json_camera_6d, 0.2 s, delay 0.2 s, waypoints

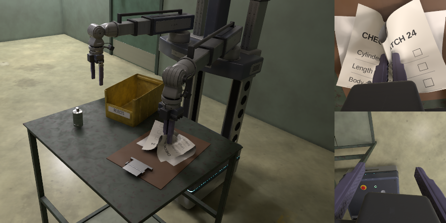R -348 -158 1470, -9 88 47, -59 -43 68, 80. L 1 99 1057, -9 88 47, -79 -35 51, 6. Camera 623, 9 -88 -47
{"right": {"position": [-0.348, -0.158, 1.470], "rotation": [-0.800, 0.219, -0.558, -0.593, -0.427, 0.682], "gripper": 0.080}, "left": {"position": [0.001, 0.099, 1.057], "rotation": [-0.609, 0.329, -0.721, -0.788, -0.351, 0.505], "gripper": 0.006}}

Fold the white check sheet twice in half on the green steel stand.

{"right": {"position": [-0.348, -0.158, 1.469], "rotation": [-0.796, 0.224, -0.562, -0.599, -0.423, 0.680], "gripper": 0.080}, "left": {"position": [0.001, 0.098, 1.057], "rotation": [-0.597, 0.331, -0.731, -0.797, -0.349, 0.493], "gripper": 0.000}}
